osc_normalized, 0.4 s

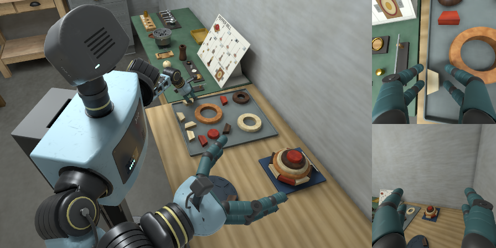R 397 -152 607, 65 76 -7, 75 -65 -11, 112, tips 19 -66 131, 19 66 131, -19 66 131, -19 -66 131. L 154 658 73, 36 38 -85, 48 -86 -18, 38, tips 19 27 131, 19 -27 131, -19 -27 131, -19 27 131. Base. Camera 354 -407 984, -15 68 -72, 98 20 -2

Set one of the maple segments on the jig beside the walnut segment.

[0.000, 0.000, 0.000, 0.000, 0.000, 0.000, -1.00, 0.000, 0.000, 0.000, 0.000, 0.000, 0.000, 0.000, 0.000, 0.000, 0.000, 0.000, 0.000, -0.002, 0.016, -0.059, 0.000, 0.000, 0.000, 0.32, 0.000, 0.000, 0.000, 0.000, 0.000, 0.000, 0.000, 0.000, 0.000, 0.000, 0.000, 0.000, 0.000, 0.000, 0.000]
